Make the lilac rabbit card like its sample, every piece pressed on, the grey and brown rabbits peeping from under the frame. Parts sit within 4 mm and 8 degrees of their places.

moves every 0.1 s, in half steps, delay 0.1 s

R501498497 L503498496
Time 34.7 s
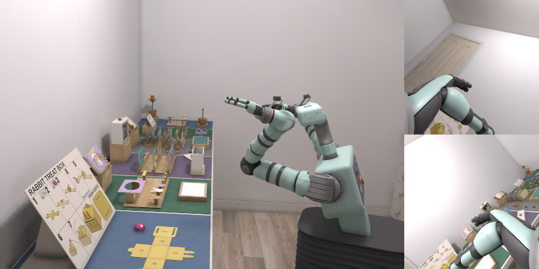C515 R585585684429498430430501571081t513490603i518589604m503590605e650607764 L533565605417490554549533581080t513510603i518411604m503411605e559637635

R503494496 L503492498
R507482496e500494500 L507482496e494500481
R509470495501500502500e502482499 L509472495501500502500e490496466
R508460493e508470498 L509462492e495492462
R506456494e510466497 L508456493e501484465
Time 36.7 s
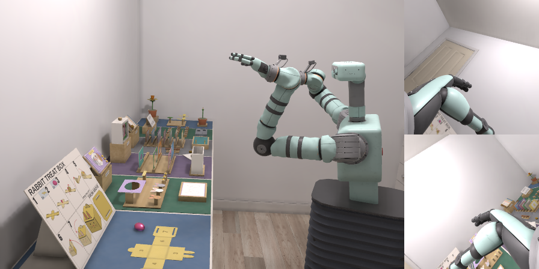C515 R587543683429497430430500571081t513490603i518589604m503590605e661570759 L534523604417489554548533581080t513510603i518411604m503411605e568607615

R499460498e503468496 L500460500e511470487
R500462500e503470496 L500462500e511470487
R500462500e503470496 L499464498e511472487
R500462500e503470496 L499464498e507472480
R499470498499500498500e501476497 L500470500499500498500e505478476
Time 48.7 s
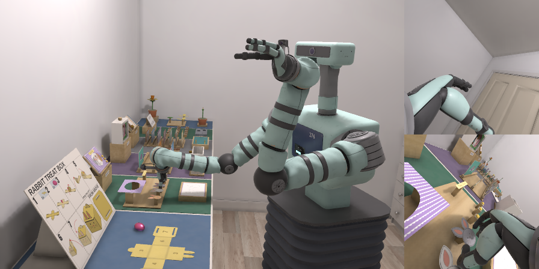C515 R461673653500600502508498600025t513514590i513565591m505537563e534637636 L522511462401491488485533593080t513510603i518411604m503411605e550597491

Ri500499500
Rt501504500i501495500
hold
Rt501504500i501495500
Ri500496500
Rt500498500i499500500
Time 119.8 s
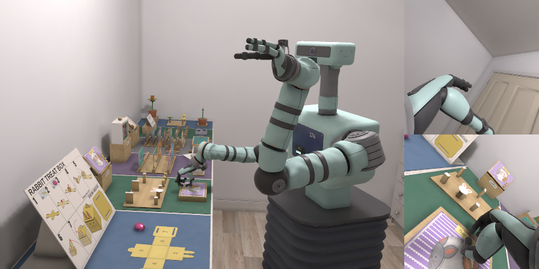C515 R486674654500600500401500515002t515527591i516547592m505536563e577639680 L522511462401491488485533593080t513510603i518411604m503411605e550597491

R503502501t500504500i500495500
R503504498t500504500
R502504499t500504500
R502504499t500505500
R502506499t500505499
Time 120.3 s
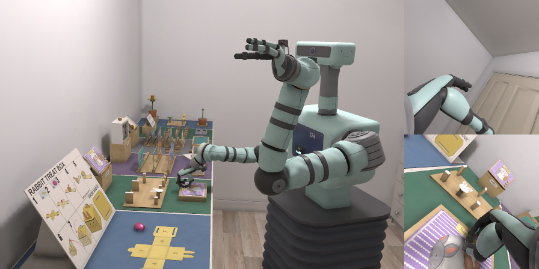C515 R486675654500600500401500515000t515532591i516542592m505536563e578639680 L522511462401491488485533593080t513510603i518411604m503411605e550597491

Rt500501499i500499499
Rt501506496i501494496m500500498
R502506499t502512493i503488492m500500497
Rt502515490i503485489
Rm500500497
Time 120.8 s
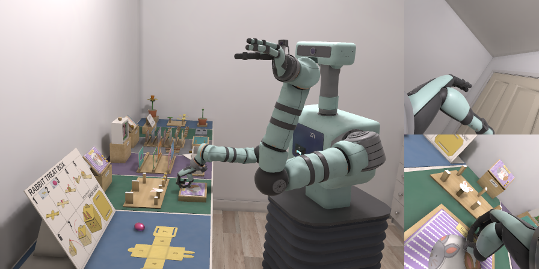C515 R486676654500600500401500515000t514534590i517541590m505536560e578640680 L522511462401491488485533593080t513510603i518411604m503411605e550597491

R503492501500502500500t502512492i502489492m500500499
R502474499500504500500t501500498i500502498m500500501
R494466494500512500500t499486501i498514501
R489474488500524500500t499482500i497522501m500500502
R485484486500532500500t499483502m500500502
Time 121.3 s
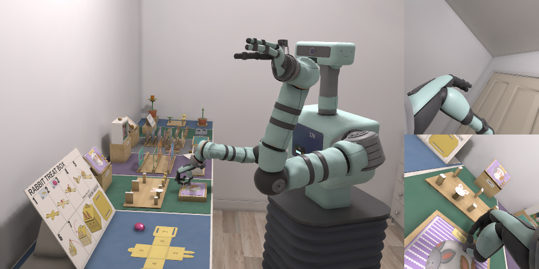C515 R485671653500600500403500525008t514524590i515553591m505536561e574641678 L522511463401491488485533593080t513510603i518411604m503411605e550597491

R481490483500534500500t499490501i498512500
R481492483500534500500t500495500
R482492485503532501500t500498500
R483492487503532501500
R483492487500534500500
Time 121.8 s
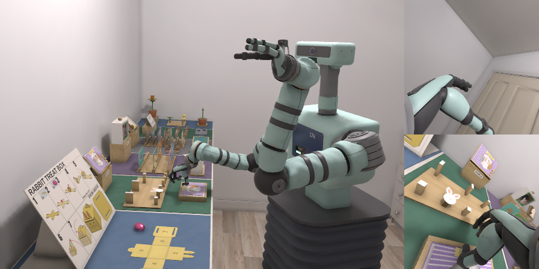C515 R479669649500600500416500554024t513514591i513565591m505536562e565647665 L522511462401491488485533593080t513510603i518411604m503411605e550597491

R482492485500534500500
R482490485500534500500
R482490485500532500500
R482492485501532502500
R482492485503534501500
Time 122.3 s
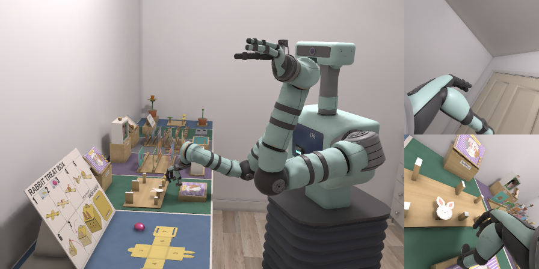C515 R474668645500600499438500578024t513514591i513565591m505536562e555650649 L522511462401491488485533593080t513510603i518411604m503411605e550597491

R482492485502534499500
R482492485500532500500
R483492487501532502500
R482492485501532502500
R480492486500534500500e462476457
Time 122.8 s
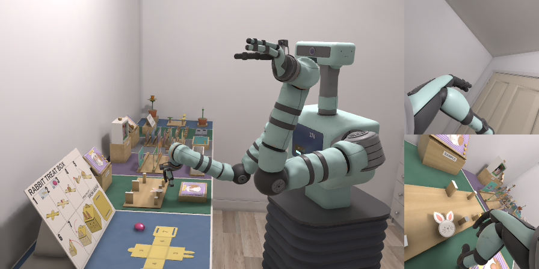C515 R468667641500600500466500594024t513514591i513565591m505536562e546647633 L522511462401491488485533593080t513510603i518411604m503411605e550597491

R481492487500534500500
R483492487500532500500
R483492487502532499500
R482492485503534501500
R486500487501528502500
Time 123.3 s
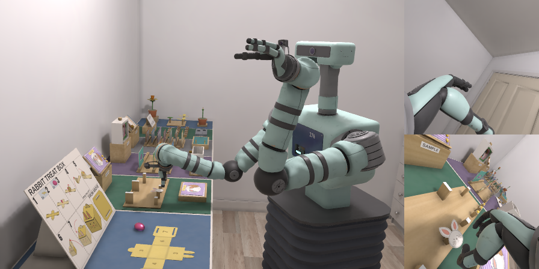C515 R462665638500600500498500600024t513514591i513565591m505536562e536639621 L522511462401491488485533593080t513510603i518411604m503411605e550597491

R491514489500520500500
R495516496500512500500
hold
R503498501
hold
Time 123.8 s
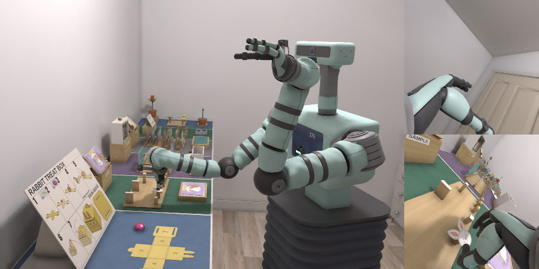C515 R461668636500600500508500600024t513514591i513565591m505536562e533636619 L522511462401491488485533593080t513510603i518411604m503411605e550597491

hold
R501508502
R501518502
R503516501
R503508501
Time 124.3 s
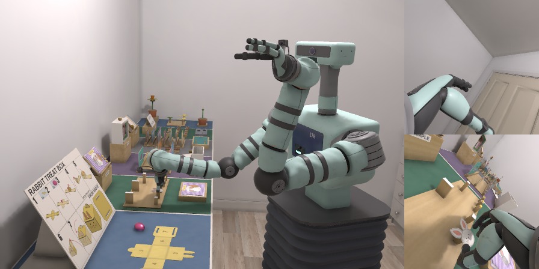C515 R460672636500600500508500600024t513514591i513565591m505536562e533636620 L522511462401491488485533593080t513510603i518411604m503411605e550597491

R503502501
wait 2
Rt500503500i500497500
Rt501505500i501495500
hold
Ri500495500
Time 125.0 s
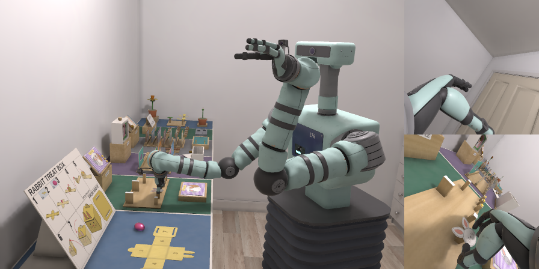C515 R460672636500600500508500600020t514517591i514561591m505536562e533636620 L522511462401491488485533593080t513510603i518411604m503411605e550597491

Rt500499500i500499500
Rm500500498
Rt499501499i500498499
Rt500502499m500500497
hold
Rt500502500i500498500m500500498
Rm500500498
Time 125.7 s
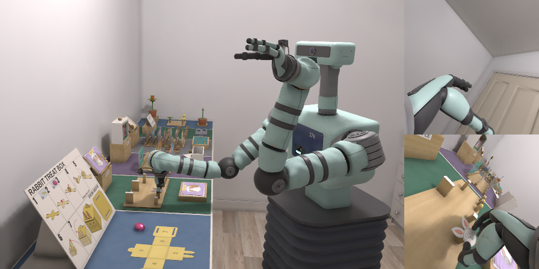C515 R460672636500600500508500600017t514518590i514559591m505536558e533636620 L522511462401491488485533593080t513510603i518411604m503411605e550597491

Ri500497500
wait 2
R503498501
R503496501
R503492501
R502486499
R502482499
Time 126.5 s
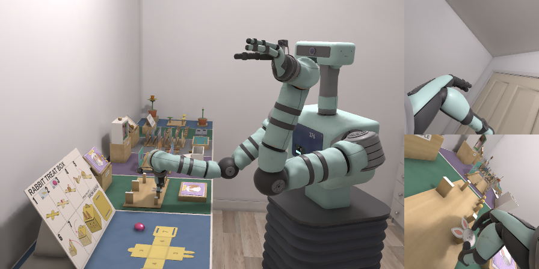C515 R460671636500600500508500600016t514518591i514558592m505536557e533636620 L522511462401491488485533593080t513510603i518411604m503411605e550597491

R503482501
R503488501
R503494501
hold
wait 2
R523498508
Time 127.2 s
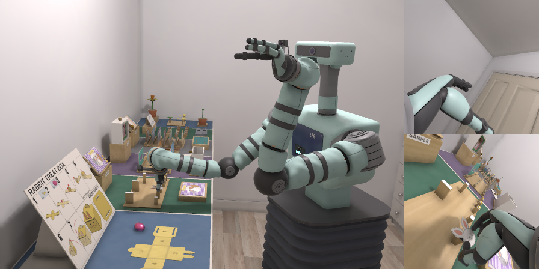C515 R460669636500600500508500600016t514518591i514558592m505536557e533636619 L522511462401491488485533593080t513510603i518411604m503411605e550597491

R544498517500498500500e535536510
R563498526500496500500e552548514
R580500533500494500500e567554513
R587500536500494500500
R587502536500494500500
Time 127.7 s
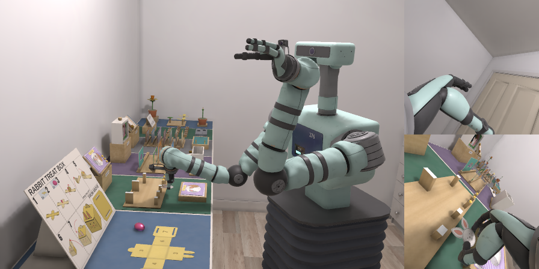C515 R473669642500600500505500600016t514518591i514558592m505536557e545646622 L522511462401491488485533593080t513510603i518411604m503411605e550597491

R587502536501494497500
R586502534501494497500e571532520
R580506533502494499500
R570510530502494499500
R543520519499498498500
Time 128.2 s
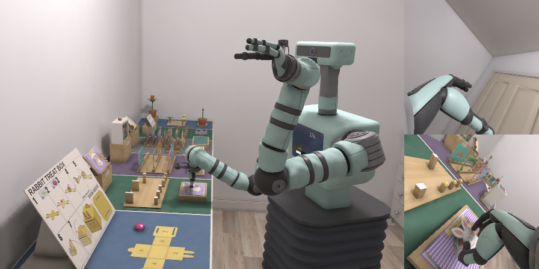C515 R499671652499600500498500600016t514518591i514558592m505536557e570658628 L522511462401490488485533593080t513510603i518411604m503411605e550597491

R518526508
R505518502
hold
hold
hold
